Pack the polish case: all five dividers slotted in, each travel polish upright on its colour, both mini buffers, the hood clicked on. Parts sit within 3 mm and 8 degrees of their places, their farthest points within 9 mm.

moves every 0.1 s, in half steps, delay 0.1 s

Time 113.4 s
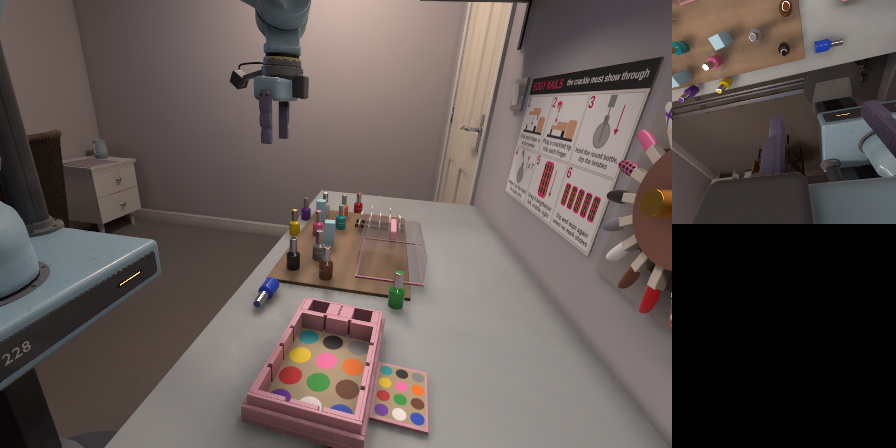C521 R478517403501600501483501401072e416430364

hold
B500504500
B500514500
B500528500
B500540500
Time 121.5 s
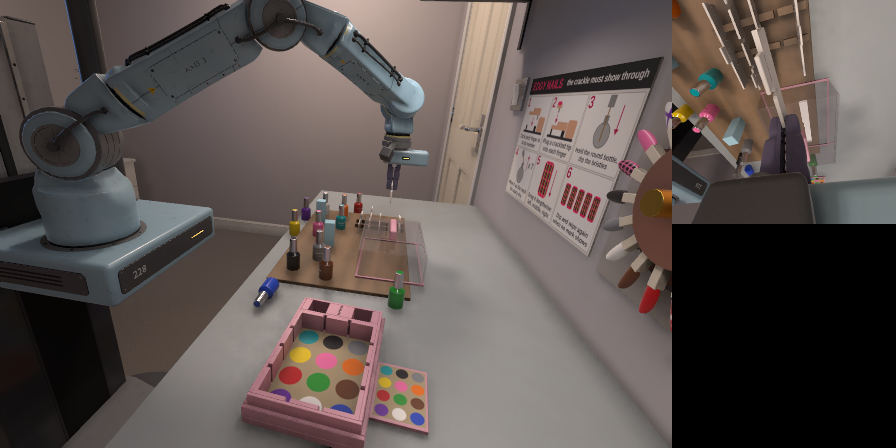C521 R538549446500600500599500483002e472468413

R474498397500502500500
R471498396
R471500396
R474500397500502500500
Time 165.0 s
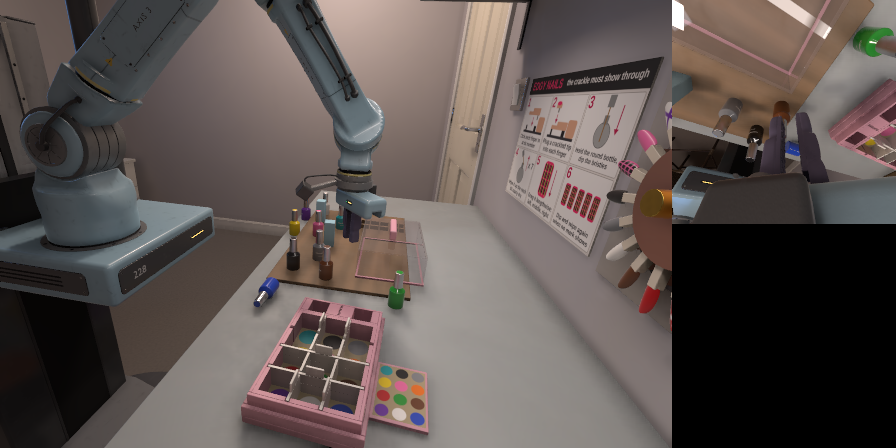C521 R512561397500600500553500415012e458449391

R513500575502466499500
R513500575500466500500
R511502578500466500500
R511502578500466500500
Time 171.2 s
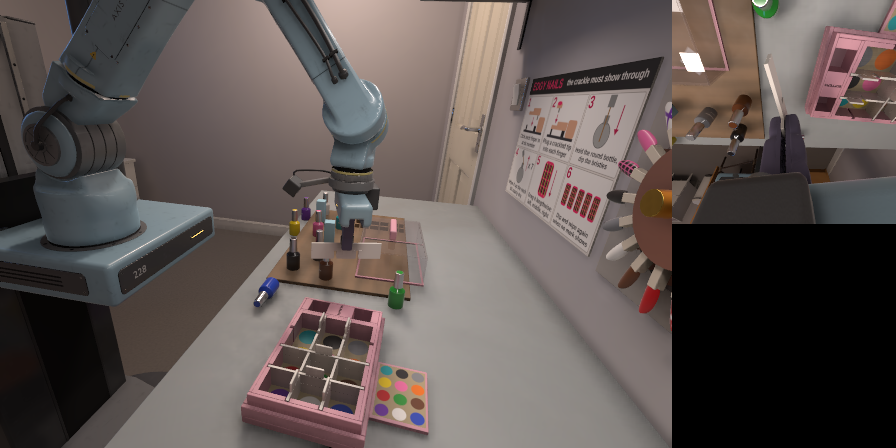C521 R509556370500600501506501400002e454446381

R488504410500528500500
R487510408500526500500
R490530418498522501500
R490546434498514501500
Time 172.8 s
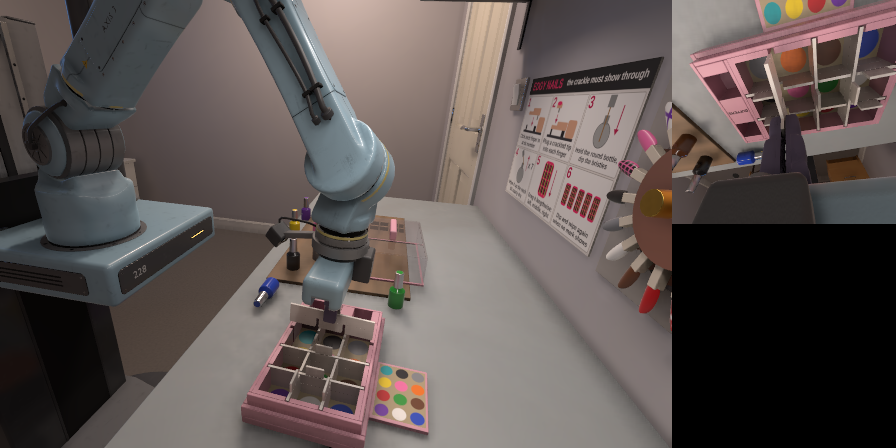C521 R504567341495600501477500403002e459456365

R504512499
R502512499
R500512500499500496500
R498516501498500494500
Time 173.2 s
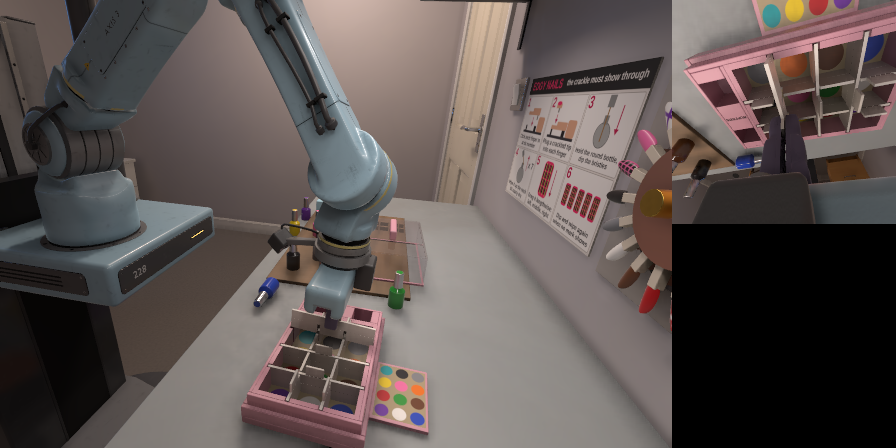C521 R505570340495600501477500403002e460458365

R498524501498500494500
R498532501499500496500
R498534501
R500528500
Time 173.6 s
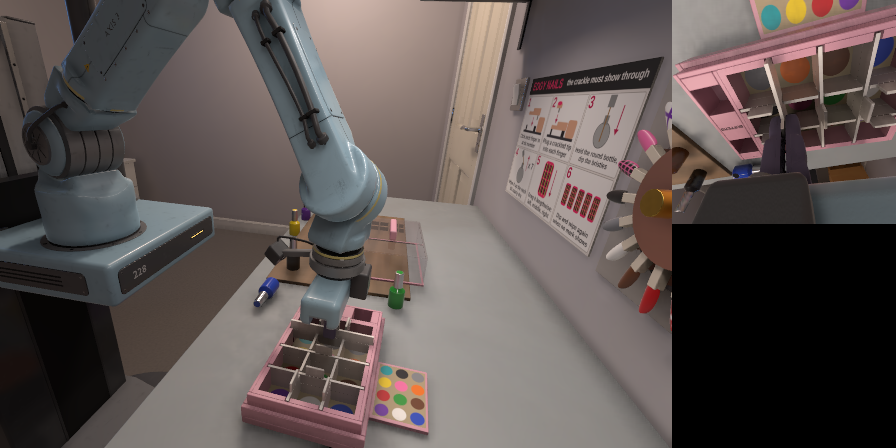C521 R504574341499600500477500403002e461459364

R500512500
R500500500
hold
R500498500
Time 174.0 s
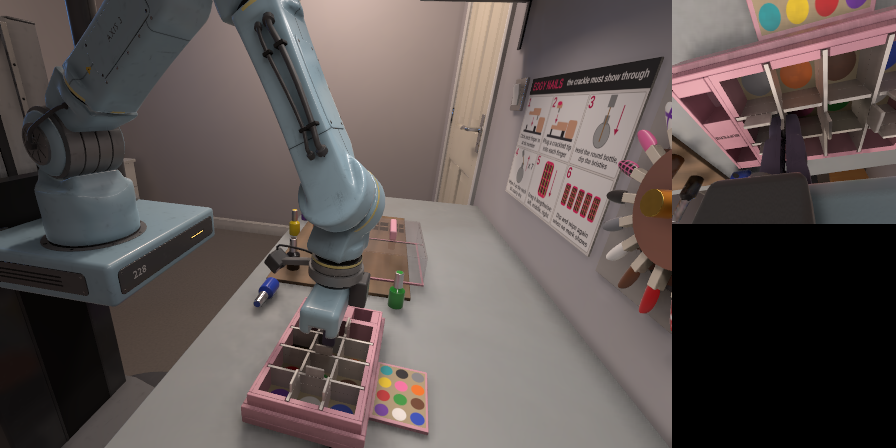C521 R504577341499600500477500403002e462460363

hold
hold
R500498500500500500510
R500498500500500500506
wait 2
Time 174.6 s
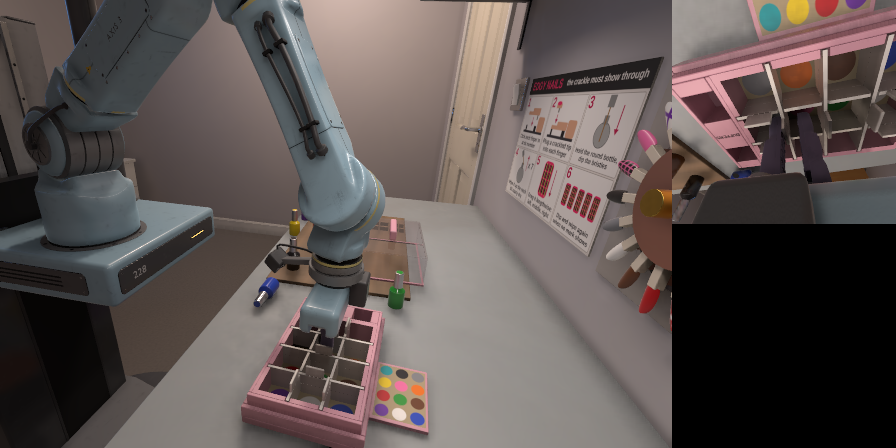C521 R504576341499600500477500403013e462460363

hold
hold
R501488504
R500474506
R492460510501506502500
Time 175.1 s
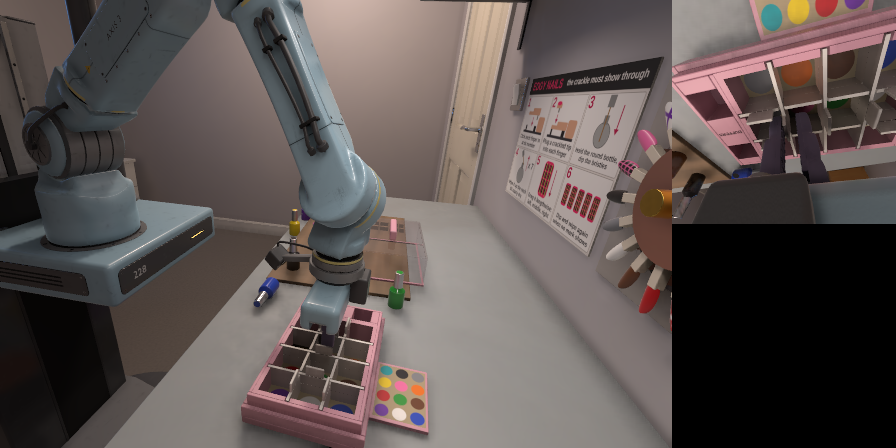C521 R505574341499600500477500403012e462459364

R487454512502512506515
R478464519503520510500
R472484520506528513500
R473496522506532515500
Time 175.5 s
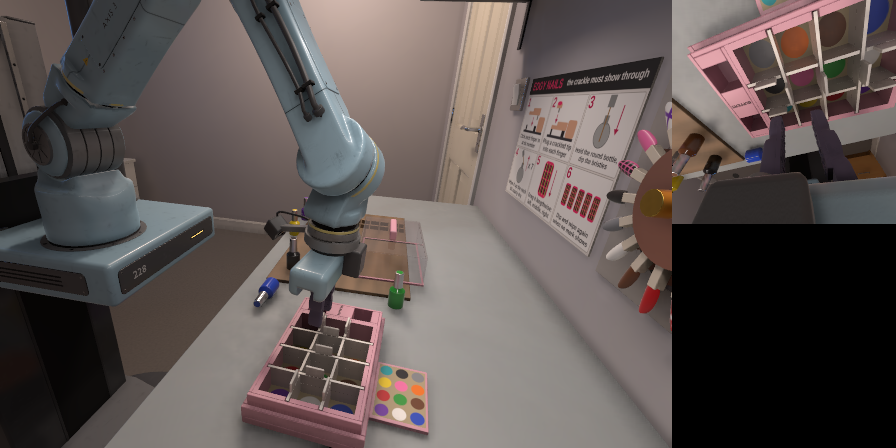C521 R501567344494600502466500406027e458454368

R476498519507532517500
R478498519508532514500
R480500518510534514500
R480500518510534514500
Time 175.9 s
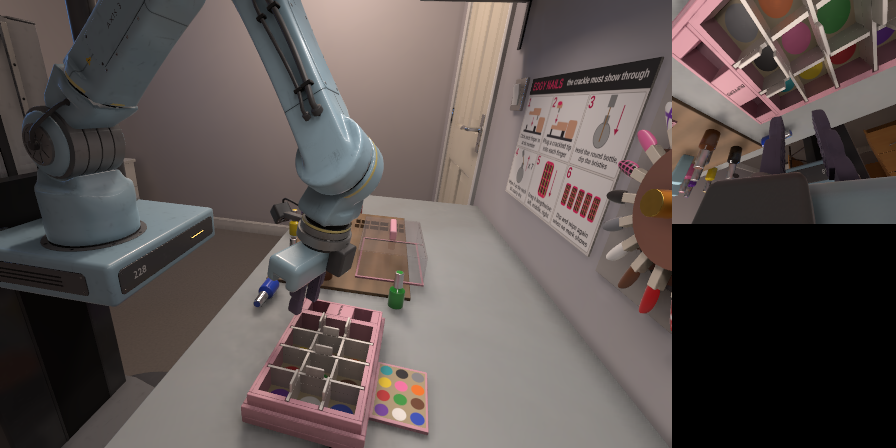C521 R495566349485598511444500417027e459453370

R482500517510532514500
R480500518512532513500
R482500517513532511500
R484498517513532511500
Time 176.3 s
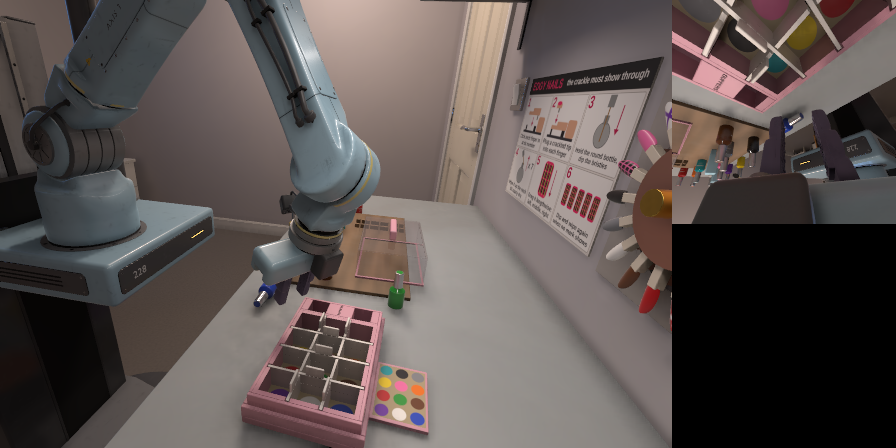C521 R491566353480595524425500434027e459454369

R484498517513532511500
R484500517513532509500
R484500517515532508500
R484498519516534506500
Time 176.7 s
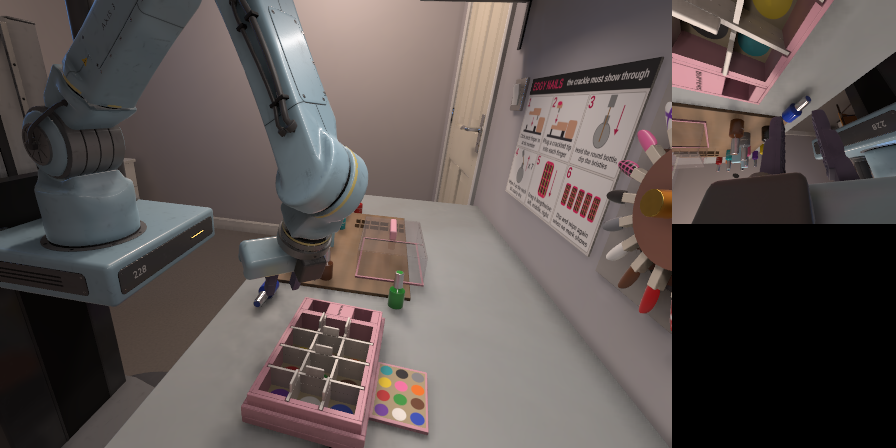C521 R488566356480590538411500454027e458455366

R486498516516534506500
R486496516516532506500
R484498517516532504500
R484498519515532502500e489498484
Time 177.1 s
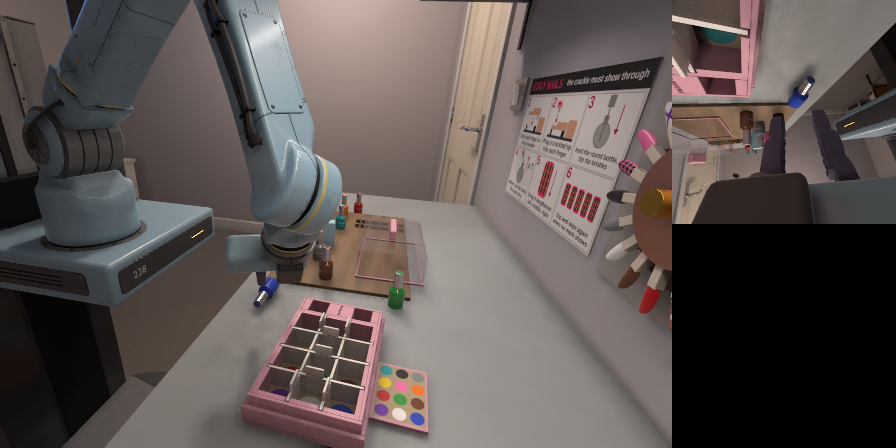C521 R485565360488584553403500478027e456455362

R484500519517532502500e489498484
R483502519517534502500
R481506520516532500500
R479516522516530498500
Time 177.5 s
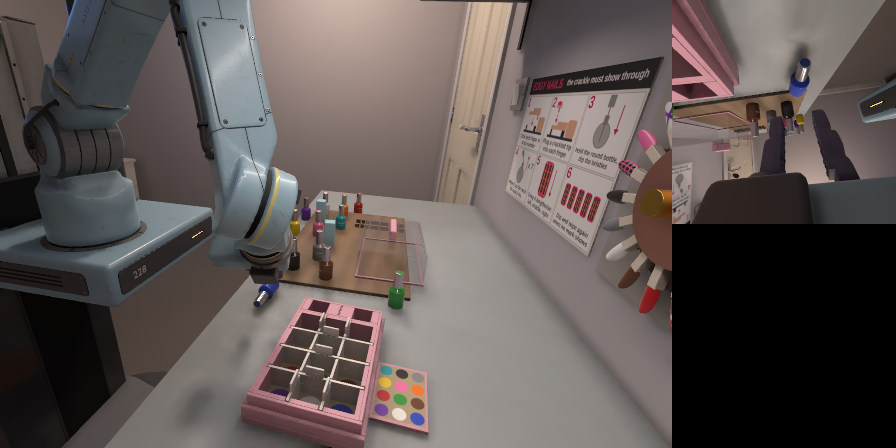C521 R481566364502577564400500503027e454454358

R479528522514526498500
R483530515508516500500
R492528508504508501500
R497518505
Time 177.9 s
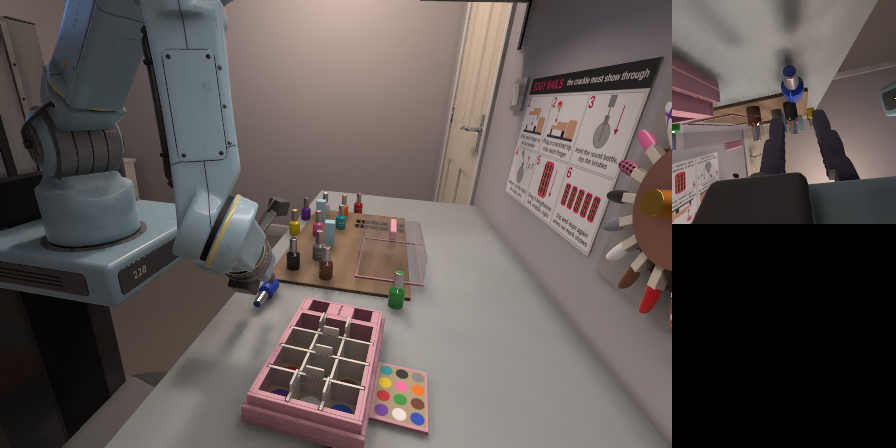C521 R477571368513571569402500519027e453457352

hold
hold
R501512498
R501524498499498498500
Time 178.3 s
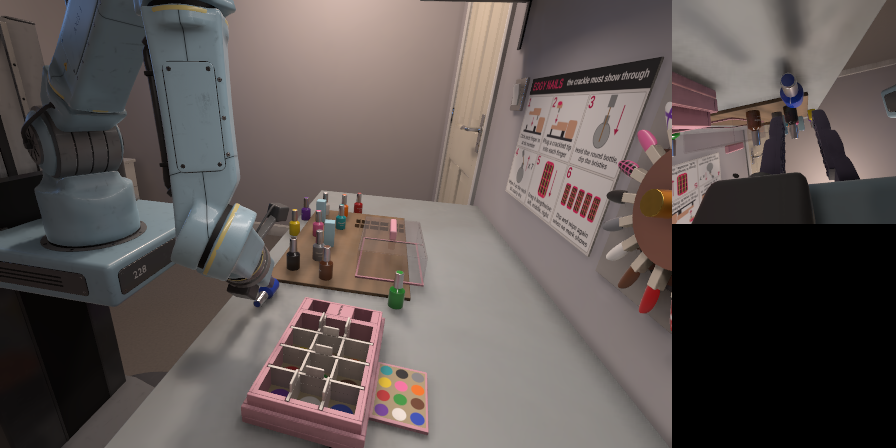C521 R477573369514571569402500520027e454459351

R498532499
R496534499
R496532499
R496526501
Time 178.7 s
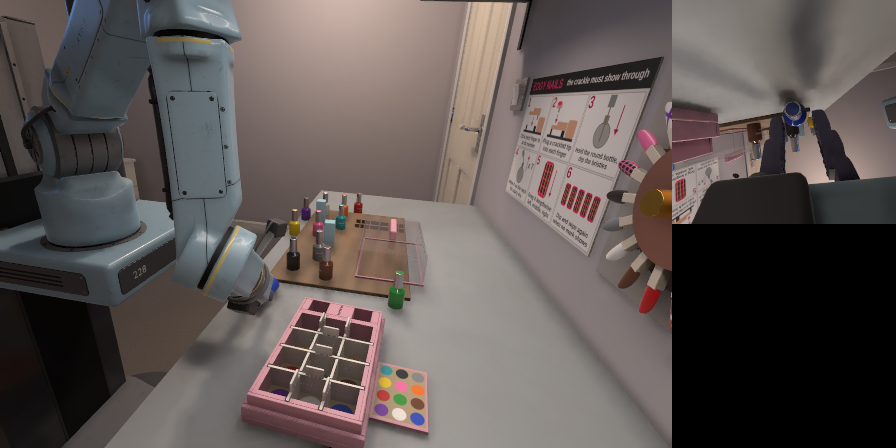C521 R477580368514571569402501519027e457464347

R496514501
hold
R500500500
R500500500500500500473
hold
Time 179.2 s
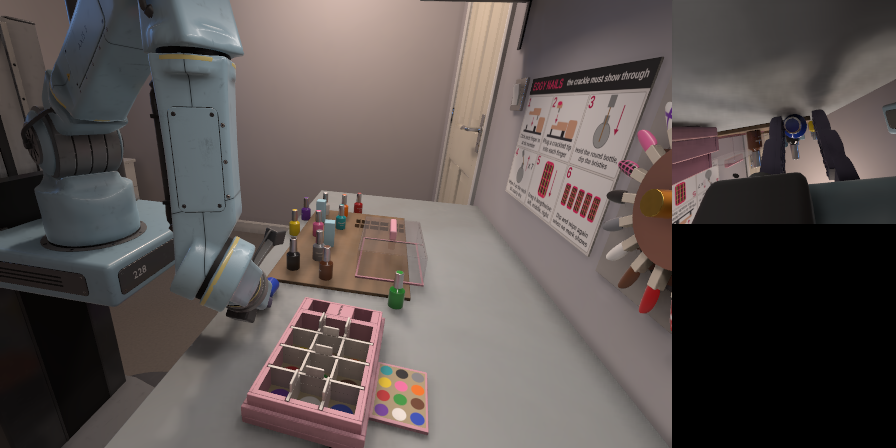C521 R476583368514571569402501519027e458467346

hold
hold
hold
hold
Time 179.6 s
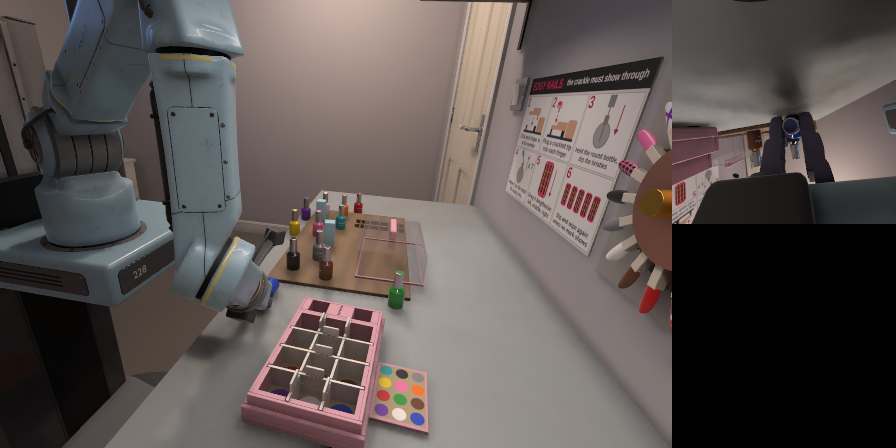C521 R476583368514571569402501519015e458467346

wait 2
R500486500
R501470498498500501500
R508444490494496502500
R513426480490492503500
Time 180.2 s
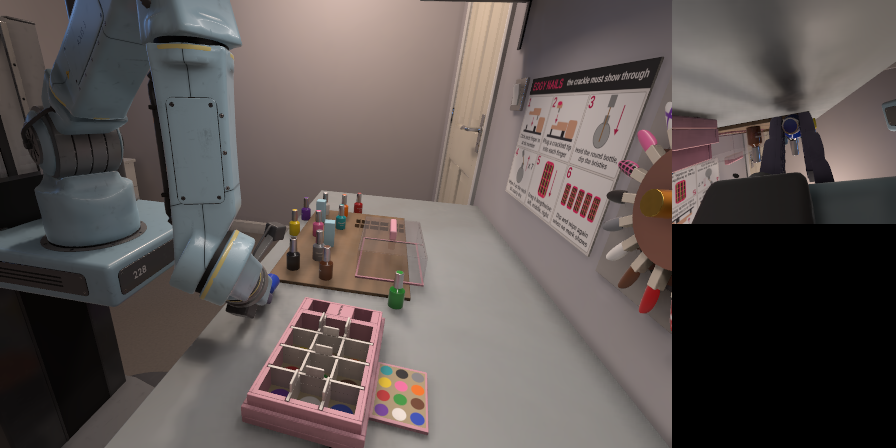C521 R476579368514571569402501519015e457464347

R518426468482488503500
R522440461476484503500
R524454460471480502500
R522466461469478502500
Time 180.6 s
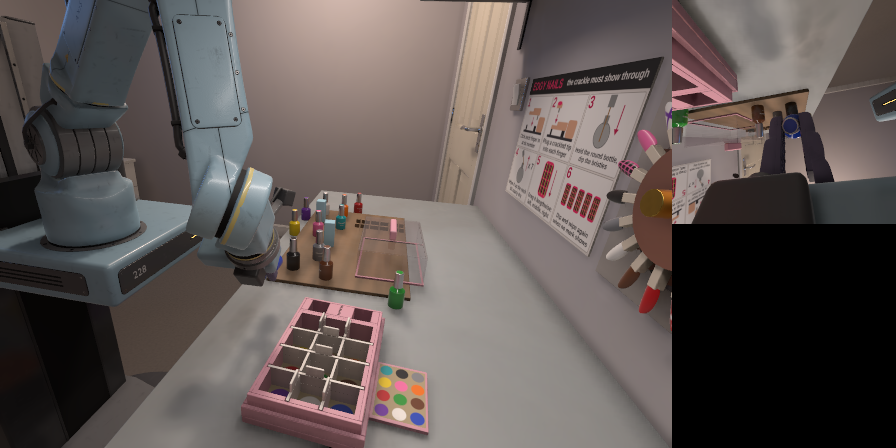C521 R480565362507580560401501510015e451452358

R519476464469480500500
R520480466468480498500
R518484468468478498500
R518486468468478496500
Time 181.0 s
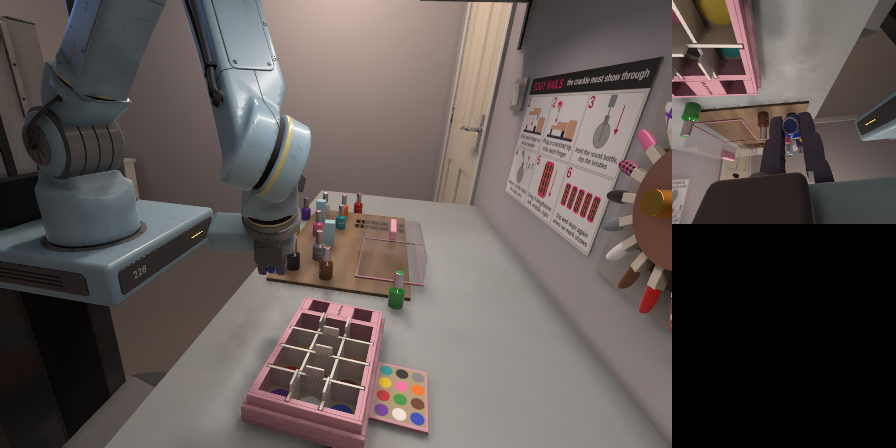C521 R484558354498591540400501494015e450447368

R518488468469480494500
R516488469469480494500
R519490470469478494500
R519490470469478492500
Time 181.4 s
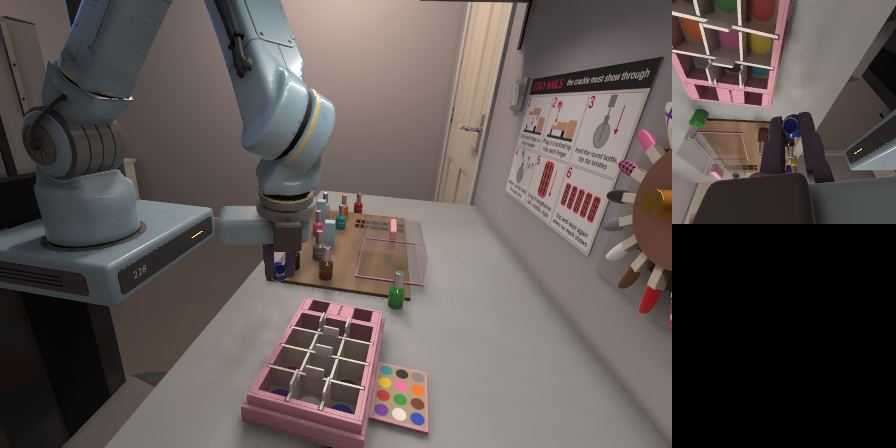C521 R488556347497598518402501478015e450445375

R519492470470480490500
R519492470470480490500
R519492472472480489500
R519492472472478487500
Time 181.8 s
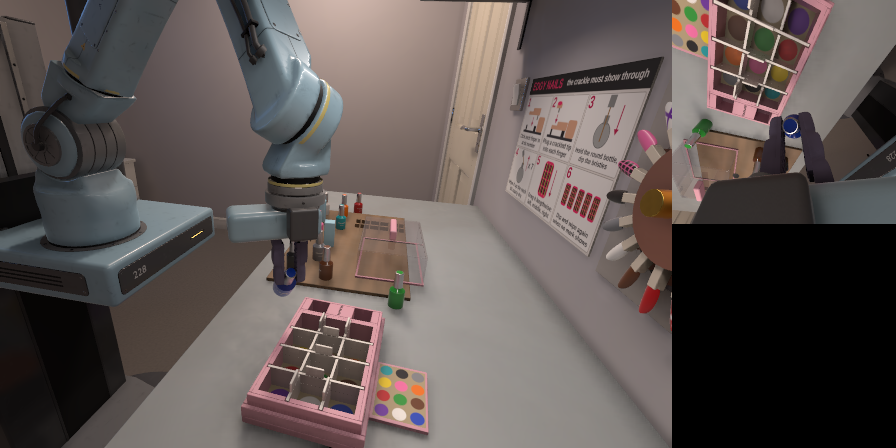C521 R492554340503600494407501463015e450443381

R519494470473478485500
R521494469473480485500
R523494469472480483500
R523496471474480482500
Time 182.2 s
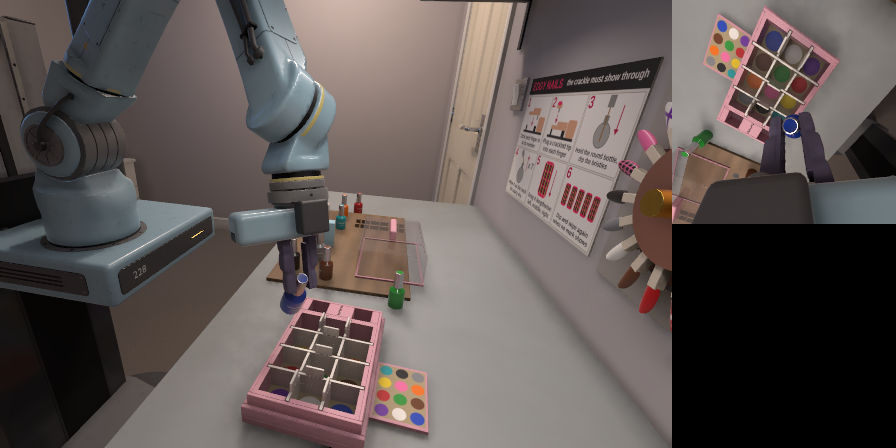C521 R497552333516596475414501448015e450443383

R524496468476478480500
R524496468476478480500
R526496466476480480500
R530498465478480479500
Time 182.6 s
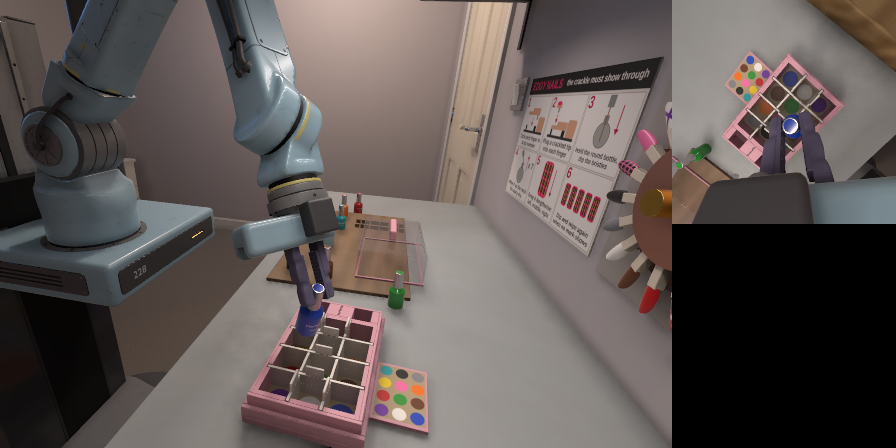C521 R502551326534586462424501435015e449443381

R531504462480480479500
R529510461484482480500
R521518471490488486500
R510522485
